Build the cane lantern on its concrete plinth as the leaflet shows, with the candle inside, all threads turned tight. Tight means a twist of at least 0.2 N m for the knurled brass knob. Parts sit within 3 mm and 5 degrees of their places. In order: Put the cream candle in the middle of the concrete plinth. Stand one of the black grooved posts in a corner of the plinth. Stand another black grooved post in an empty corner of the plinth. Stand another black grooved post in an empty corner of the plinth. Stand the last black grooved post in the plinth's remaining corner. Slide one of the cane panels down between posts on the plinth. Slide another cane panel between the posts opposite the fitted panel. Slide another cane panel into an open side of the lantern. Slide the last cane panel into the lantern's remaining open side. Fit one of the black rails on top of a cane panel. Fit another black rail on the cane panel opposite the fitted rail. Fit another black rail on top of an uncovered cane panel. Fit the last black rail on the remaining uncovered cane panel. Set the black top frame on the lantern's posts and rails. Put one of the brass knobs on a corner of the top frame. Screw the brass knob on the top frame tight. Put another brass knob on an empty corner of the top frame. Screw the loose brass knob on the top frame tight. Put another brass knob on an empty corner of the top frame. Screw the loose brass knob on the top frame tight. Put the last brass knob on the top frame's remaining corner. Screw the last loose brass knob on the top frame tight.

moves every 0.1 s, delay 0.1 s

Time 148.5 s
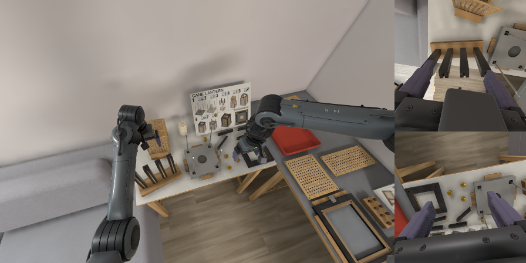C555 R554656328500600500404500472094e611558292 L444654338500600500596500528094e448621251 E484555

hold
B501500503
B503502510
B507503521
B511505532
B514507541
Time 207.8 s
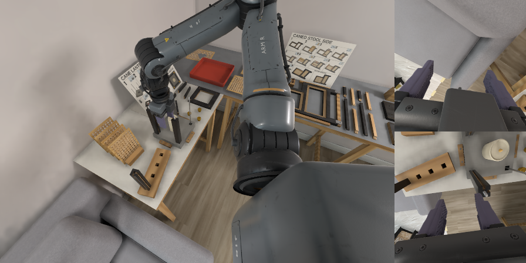C555 R469631355501600500541499591052e536531366 L381658217500600500508500600094e464625190 E414555

R478503459500496500500
R474503451500495500500e456487487
R473504448500495501500e452483480
R473505446499494501500
R473505446499494500500
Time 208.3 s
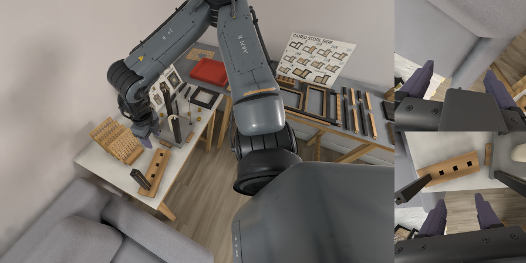C555 R457635331500600501533499594052e517529362 L382660217500600500508500600094e465626190 E414555

R473504450499495500500e454493472
R476503457499496501500e463504481
R482502465500496501500e471511489
R487501475e479511493
R492501485499498500500
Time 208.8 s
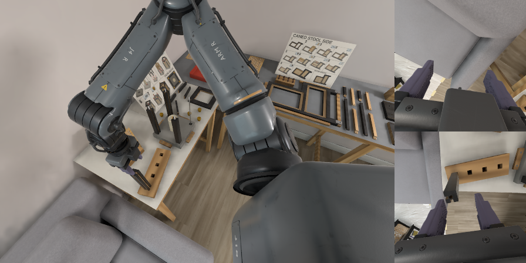C555 R445637307500600501524499597052e494528350 L382660217500600500508500600094e465626190 E414555

R496501494499499500500
R499500498
hold
hold
R501511501
R501522500
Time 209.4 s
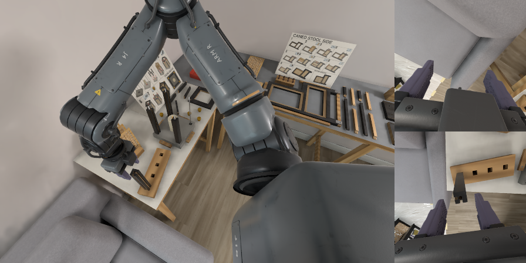C555 R442636304500600500523500597052e489528348 L381658217500600500508500600094e464625190 E414555

R501529500
R501530500
R501528500
R500522500
R499512500
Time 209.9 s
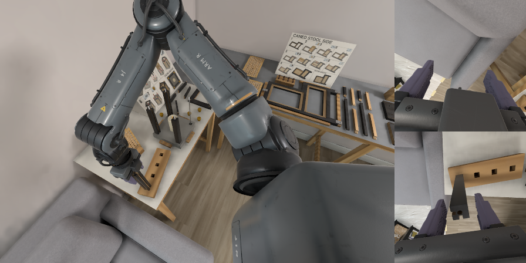C555 R443650304500600500523500597052e483534347 L381658217500600500508500600094e464625190 E414555

hold
hold
R501500500500500500460
R501500500500500500460
R500500500500500500460
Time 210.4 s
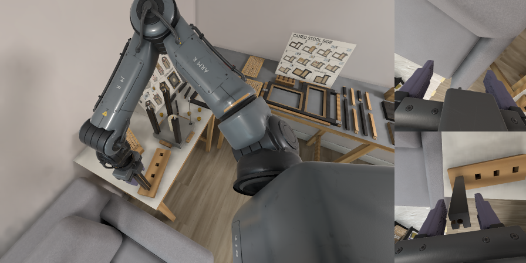C555 R442653304500600500523500597052e481536346 L381658217500600500508500600094e464625190 E414555

hold
R500500500500500500460
R500500500500500500465
hold
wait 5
R500490500
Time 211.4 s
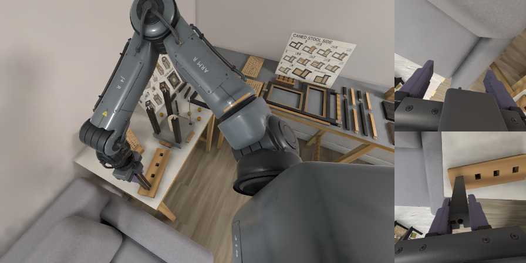C555 R442653304500600500523500597030e481536347 L381658217500600500508500600094e464625190 E414555

R500480500
R500474501
R502473503500502500500
R506471511500507500500e522491512
R510470521500511500500e531494520
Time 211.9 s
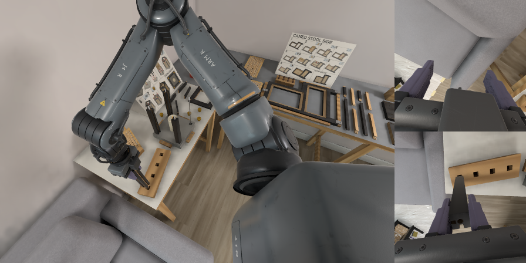C555 R443643304500600500524500597030e486530348 L381658217500600500508500600094e464625190 E414555

R515467531500516500500
R519463538500520500500
R521461540500522499500
R521461541501522499500e549494514
R521461541501522499500e548481502
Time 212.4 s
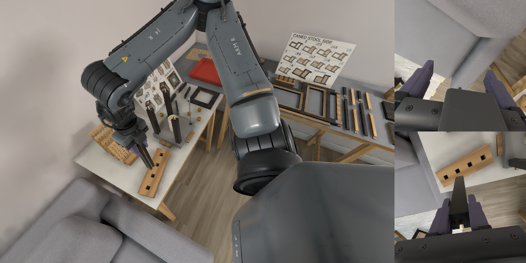C555 R453625322499600499554501584030e511531361 L382660217500600500508500600094e465626190 E414555

R521460541501522499500e548471491
R520460542501522500500e546466481
R521460542500523500500e542473482
R520461540500522500500e535478482
R519464538501520500500e527480480
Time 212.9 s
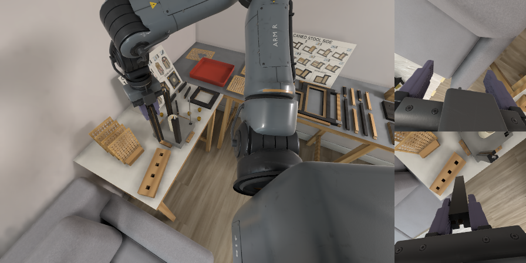C555 R463602344500600499584501555030e536516357 L381658217500600500508500600094e464625190 E414555

R516468533501517499500e519485483
R513474527500514499500e512490489
R509482520500511500500
R507489514501508500500
R506495510501505500500
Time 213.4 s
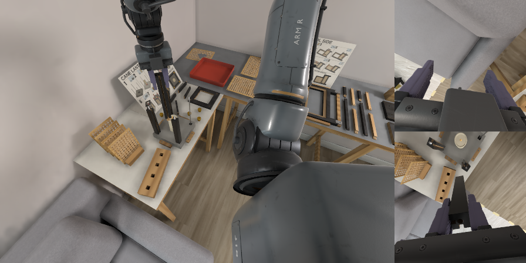C555 R472588360500600499596501527030e548511350 L382659217500600500508500600094e465626190 E414555

R504499508500504500500
R503500507500504500500
R503500506500503500500
R503500506500503500500
R503500508500504500500
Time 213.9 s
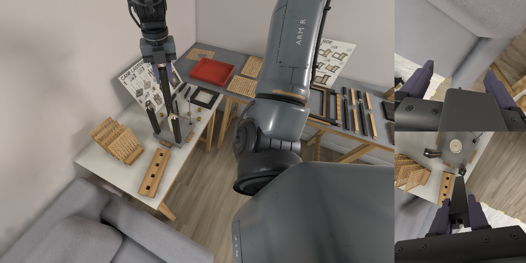C555 R475587365500600500598500519030e549511350 L382660217500600500508500600094e465626190 E414555

R506500513500507500500e502496495
R511500520500511499500e503492491
R516499532501517500500e504496495
R520499541501522500500e505502501
R523499544500524500500e503505504
